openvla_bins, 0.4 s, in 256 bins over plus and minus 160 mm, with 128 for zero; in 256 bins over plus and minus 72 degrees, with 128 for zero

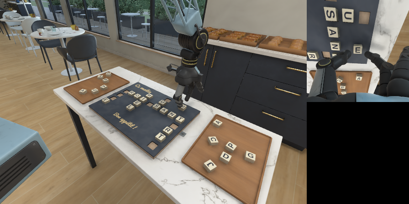R 144 -9 724, -1 81 59, 65 -44 62, 39, tips 0 -32 176, 30 124 157, 0 30 179, -30 122 159. Camera 485, 1 -81 -58

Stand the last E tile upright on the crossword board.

128 132 132 128 128 128 65 128 128 128 128 128 128 128 128 128 128 128 128
